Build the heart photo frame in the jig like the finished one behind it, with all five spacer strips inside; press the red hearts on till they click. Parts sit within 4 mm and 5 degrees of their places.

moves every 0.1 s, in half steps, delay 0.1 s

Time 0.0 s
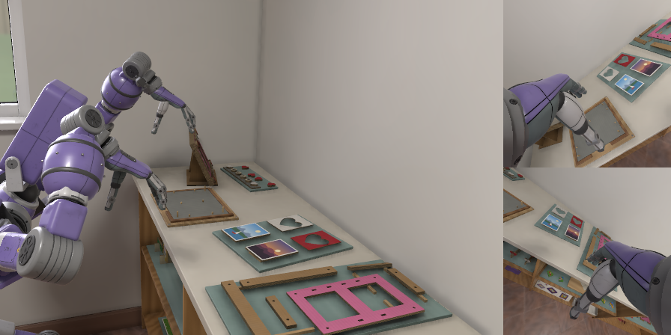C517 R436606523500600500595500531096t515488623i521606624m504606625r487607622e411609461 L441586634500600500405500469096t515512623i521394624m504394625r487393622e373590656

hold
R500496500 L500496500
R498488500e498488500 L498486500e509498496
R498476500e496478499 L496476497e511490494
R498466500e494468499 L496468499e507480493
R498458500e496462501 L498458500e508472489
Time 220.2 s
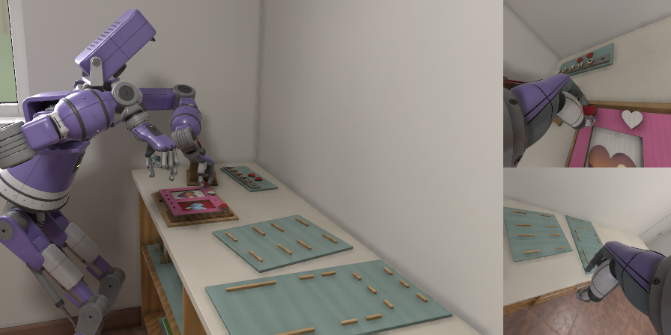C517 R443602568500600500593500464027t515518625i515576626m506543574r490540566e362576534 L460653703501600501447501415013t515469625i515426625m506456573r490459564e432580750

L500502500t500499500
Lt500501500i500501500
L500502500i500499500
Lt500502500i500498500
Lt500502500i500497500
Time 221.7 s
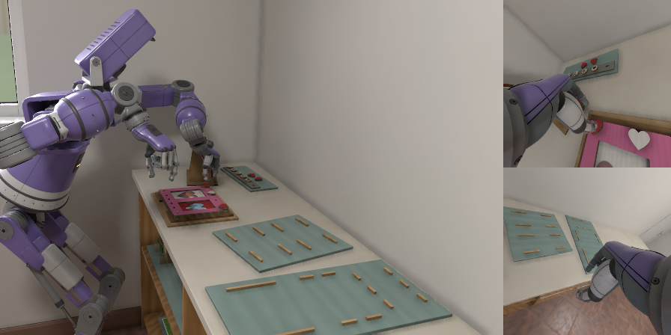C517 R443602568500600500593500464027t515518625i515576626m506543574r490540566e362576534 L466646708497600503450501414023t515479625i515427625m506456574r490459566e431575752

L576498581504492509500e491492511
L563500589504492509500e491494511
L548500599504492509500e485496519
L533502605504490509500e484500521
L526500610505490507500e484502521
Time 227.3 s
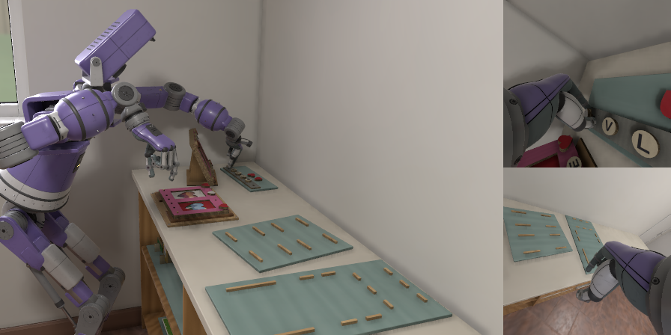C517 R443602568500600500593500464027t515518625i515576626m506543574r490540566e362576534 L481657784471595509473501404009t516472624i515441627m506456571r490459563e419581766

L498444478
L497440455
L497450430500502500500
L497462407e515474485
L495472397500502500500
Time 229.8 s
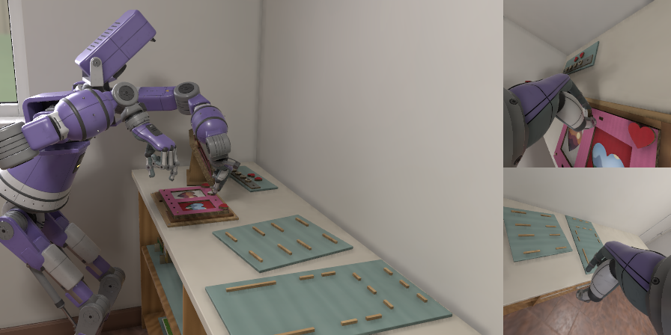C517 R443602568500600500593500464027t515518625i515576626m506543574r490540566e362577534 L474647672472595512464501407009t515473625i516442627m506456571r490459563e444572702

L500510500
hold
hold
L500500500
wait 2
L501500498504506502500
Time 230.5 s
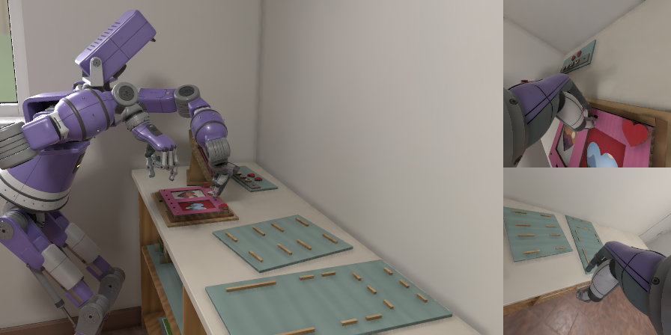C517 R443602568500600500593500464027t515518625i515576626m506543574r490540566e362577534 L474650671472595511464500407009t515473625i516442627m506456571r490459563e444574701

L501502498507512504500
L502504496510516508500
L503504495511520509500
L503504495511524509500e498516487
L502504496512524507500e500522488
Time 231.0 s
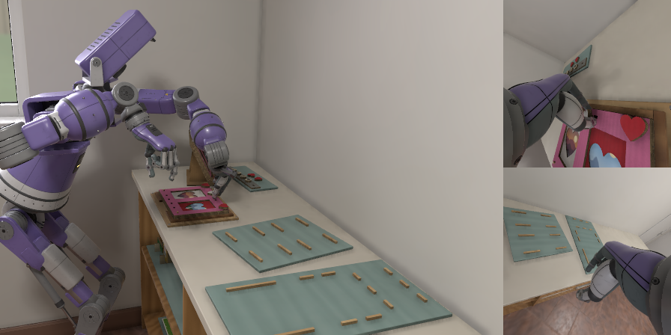C517 R443602568500600500593500464027t515518625i515576626m506543574r490540566e362577534 L474651671469593521453505412009t515473625i516442627m506456571r490459563e443575697

L502506496512522507500e499524490
L502504496511522509500e498524495
L500504496510518508500
L501504498509514505500e497514496
L501504498507512504500
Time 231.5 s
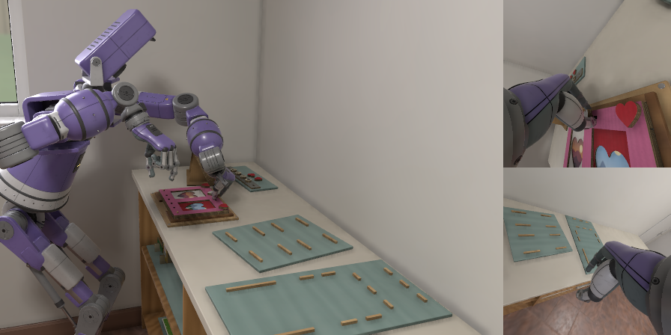C517 R443601568500600500593500464027t515518625i515576626m506543574r490540566e362576534 L475652671469587537436509424009t515473625i516442627m506456571r490459563e443581695

L501502498505510503500e499512497
hold
Le500508504
hold
hold
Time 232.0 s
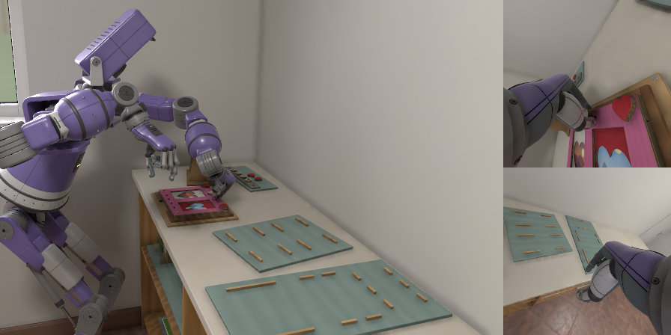C517 R443602568500600500593500464027t515518625i515576626m506543574r490540566e362576534 L475652670470585543430511429009t515473625i516442627m506456571r490459563e443584695

hold
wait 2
L499502497499502502500e500508504
L497502496e500514504
L498504499500502500500e500514504
Le500510504
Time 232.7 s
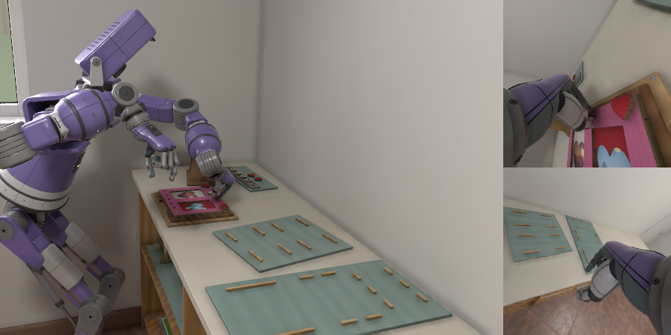C517 R443602568500600500593500464027t515518625i515576626m506543574r490540566e362576534 L475652670469585543430510429009t515473625i516442627m506456571r490459563e443586695

L500504500
hold
L500504500
L500504500
L500504500
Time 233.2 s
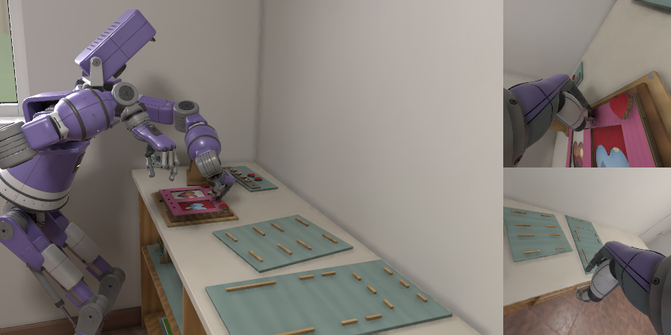C517 R443601568500600500593500464027t515518625i515576626m506543574r490540566e362576534 L475653670470585543429510430009t515473624i516442627m506456571r490459563e443587696

L500506500
hold
hold
hold
hold
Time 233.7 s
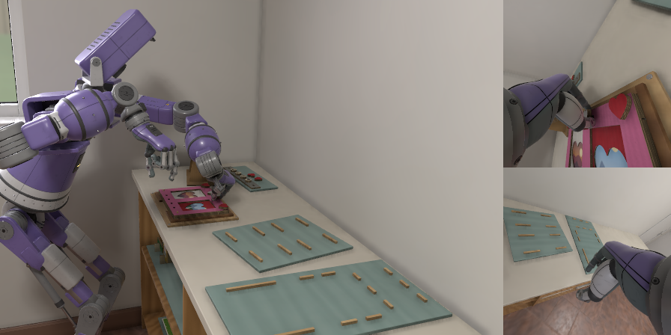C517 R443602568500600500593500464027t515518625i515576626m506543574r490540566e362576534 L475653670470585542430510430008t513472624i516442627m506456571r490459563e443587695

hold
L499504502500500500500
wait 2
L499500502
L499496502498500499500
L498496504491500495500
L497496505484500491500e506476535
L497498505488500493500
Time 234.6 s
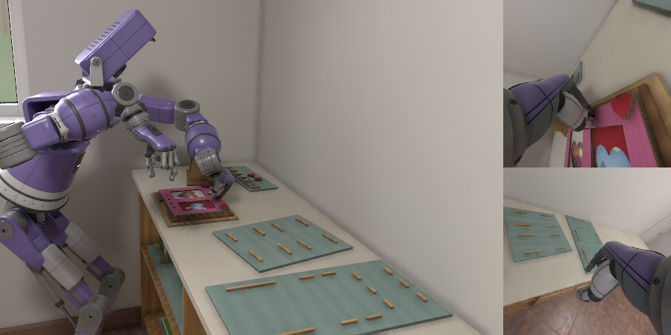C517 R443602568500600500593500464027t515518625i515576626m506543574r490540566e362576534 L475653670472588538430508429009t515473625i516443627m506456571r490459563e443587698

hold
hold
hold
hold
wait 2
L500500500500498500500e499492497
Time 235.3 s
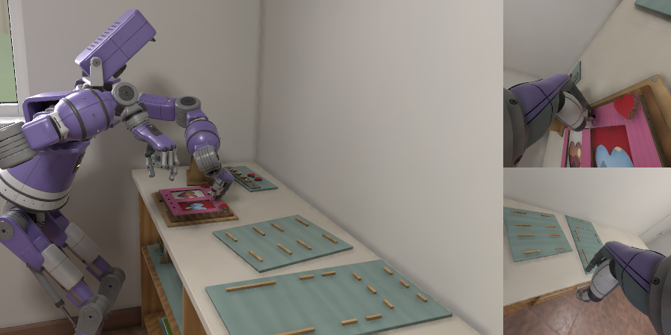C517 R443601568500600500593500464027t515518625i515576626m506543574r490540566e362577534 L475653670473590535430507429009t515473625i516443627m506456571r490459563e444584701

L501500498501494498500e499490490
L501500498e499490490
L500502500e499492497
L500502500e500494496
L500504500
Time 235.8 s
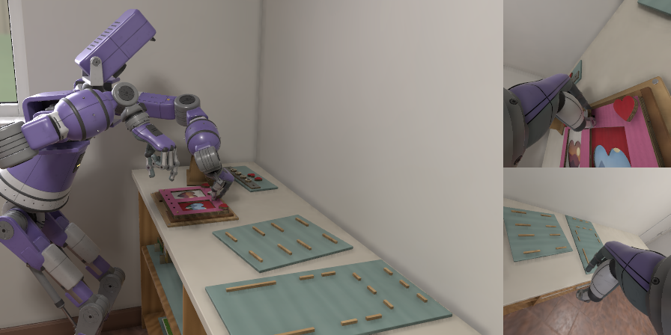C517 R443602568500600500593500464027t515518625i515576626m506543574r490540566e362576534 L475653670473590535432508427009t515473625i516443627m506456571r490459563e444582699

hold
hold
hold
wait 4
L500500500500498500500
L502500501500496500500
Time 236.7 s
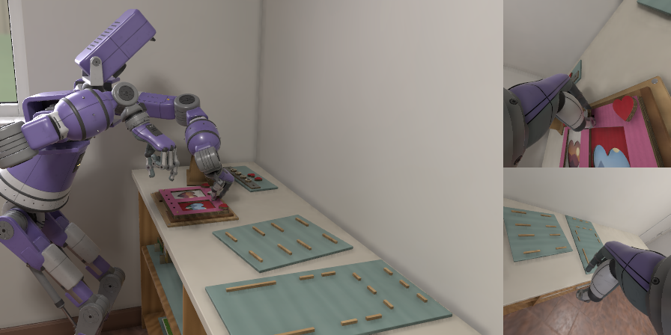C517 R443602568500600500593500464027t515518625i515576626m506543574r490540566e362576534 L475653670473590535432508427008t515473625i516443627m506456571r490459563e444582699

L502502501
hold
hold
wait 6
Lt501497499i500502499
Lt500499500i500501500
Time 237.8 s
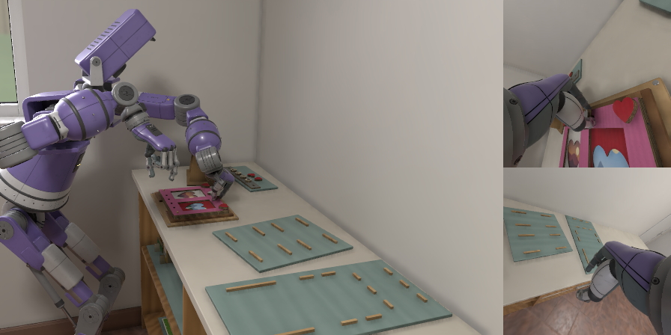C517 R443602568500600500593500464027t515518625i515576626m506543574r490540566e362576534 L475653670472590534433507426009t514473625i516443627m506456571r490459563e444582699

Lt500501500i500499500
L500502500t500502500i500499500
Lt500503500i500498500
Lt501504500i500497500
Lt501510500i499489499m500500501r500500501
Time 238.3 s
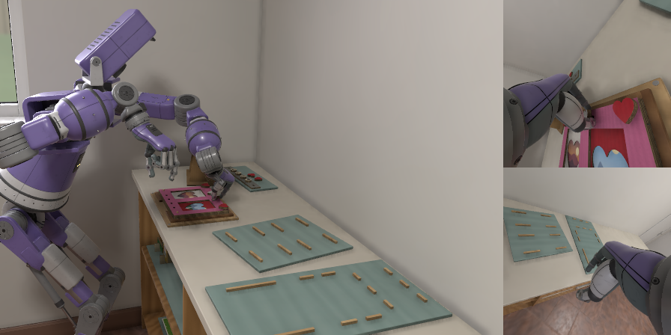C517 R443602568500600500593500464027t515518625i515576626m506543574r490540566e362576534 L475653670472590534433508426010t514474624i516441627m506456571r490459563e444582699

Lt501514500i499487499m500500502r500500502
Lt502514500m500500502r500500503
Lt502511500i500496499m500500502
Lt501501500
Lt500495500m500500501
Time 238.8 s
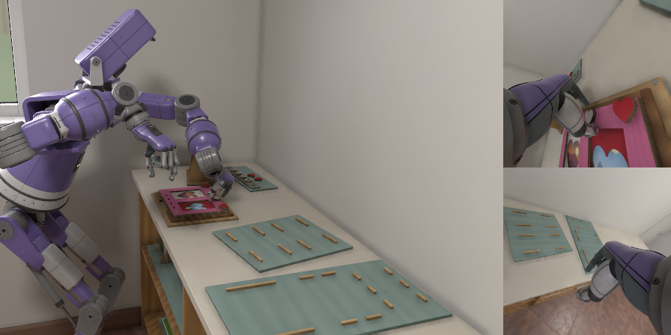C517 R443602568500600500593500464027t515518625i515576626m506543574r490540566e362576534 L475653670472590534433507426032t515489624i515428625m506456573r490459566e444582699

Lt500492500
hold
hold
hold
hold
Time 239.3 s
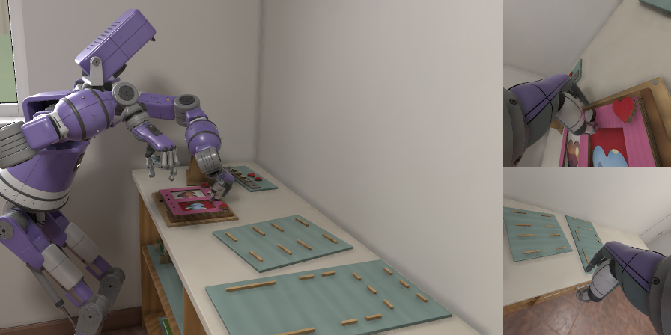C517 R443602568500600500593500464027t515518625i515576626m506543574r490540566e362576534 L475653670472590534433508426025t515482624i515428625m506456574r490459566e443582699

Lt500498500
hold
Lt499498501
hold
hold
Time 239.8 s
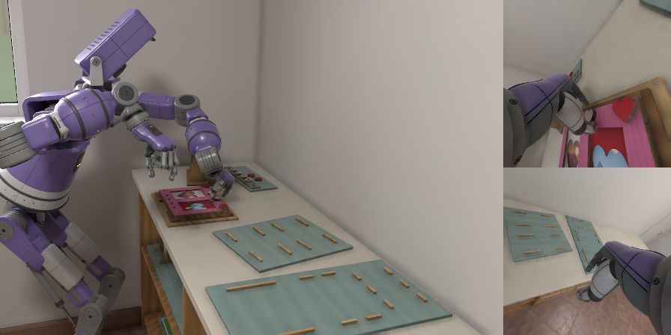C517 R443602568500600500593500464027t515518625i515576626m506543574r490540566e362576534 L475653670472590534433508426024t515481625i515428625m506456574r490459566e444582699

Lt500498500
hold
Lt500499499
hold
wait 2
Lt501499500
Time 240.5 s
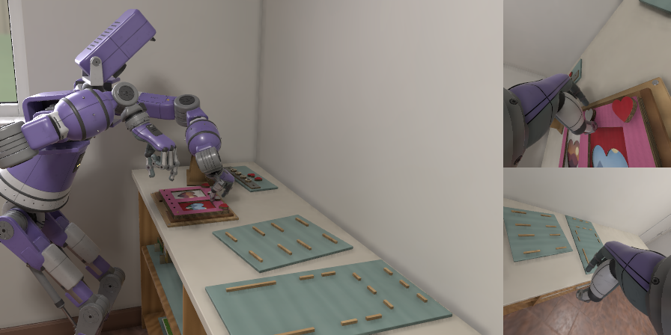C517 R443602568500600500593500464027t515518625i515576626m506543574r490540566e362576534 L475653670472590534433508426024t515481624i515428625m506456574r490459566e443582699

hold
hold
hold
hold
hold
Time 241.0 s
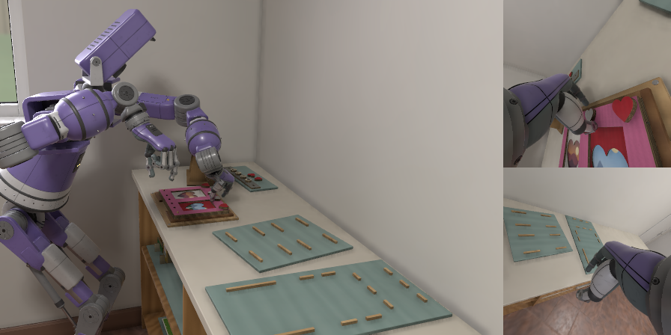C517 R443602568500600500593500464027t515518625i515576626m506543574r490540566e362576534 L475653670472590534433508426024t515481624i515428625m506456574r490459566e443582699

hold
hold
hold
hold
Lt501500500
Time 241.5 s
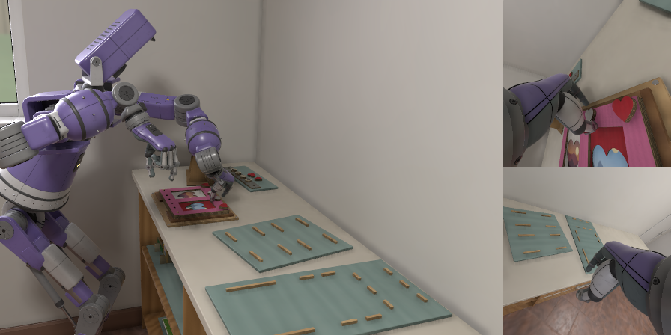C517 R443602568500600500593500464027t515518625i515576626m506543574r490540566e362576534 L475653670472590534433508426024t515481624i515428625m506456574r490459566e443582699

hold
hold
hold
hold
hold
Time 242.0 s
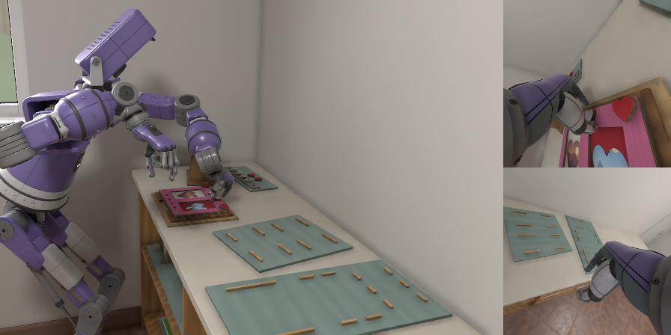C517 R443602568500600500593500464027t515518625i515576626m506543574r490540566e362576534 L475653670472590534433508426024t515481624i515428625m506456574r490459566e443582699

hold
hold
hold
hold
hold
